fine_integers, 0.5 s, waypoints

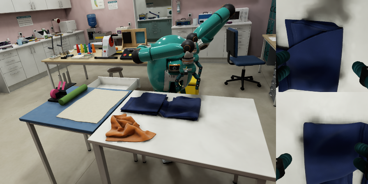R 540 -74 1017, -1 1 -100, -43 -90 0, 88, tips 0 -52 146, 12 53 147, -12 53 147. L 357 24 1019, 0 -2 -100, 51 86 -1, 88, tips 0 52 146, 12 -53 147, -12 -54 147. Base. Camera 1504 -470 1476, -90 10 -41, 15 98 -10
53981,-7446,101658,-30552,6974,183,8788,0,-5177,14601,1151,5346,14689,-1151,5296,14707,35683,2403,101907,8281,30266,-258,8795,0,5186,14581,1152,-5261,14685,-1151,-5377,14692,0,0,0

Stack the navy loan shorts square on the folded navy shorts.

55123,-4717,96226,-30738,7475,340,7348,0,-4538,14523,1151,4401,14626,-1152,4605,14657,37046,5346,96420,8118,30381,-644,7321,0,4744,14562,1151,-4215,14691,-1152,-4230,14699,-2,-6,-1
